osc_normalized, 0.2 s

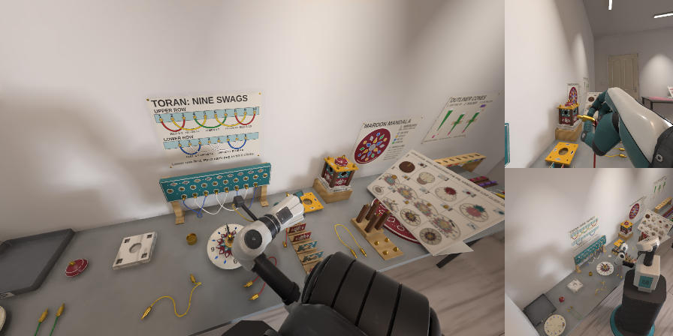R 249 -447 305, 34 -81 -48, -52 -59 62, 1, tips 17 34 106, 18 57 108, 6 45 63, -10 43 56, -22 42 51. Base. Head -45 35. Camera 54 -67 717, 58 -58 -58, -71 -71 0

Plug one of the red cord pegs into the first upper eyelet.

[0.072, 0.025, 0.226, -0.031, -0.010, -0.061, 1.00, 0.000, 0.000, 0.000, 0.000, 0.000, 0.000, 0.000, 0.000, 0.000, 0.000, 0.000, 0.000, 0.000, 0.000, 0.000, 0.000, 0.000, 0.000, 0.000, 0.000]
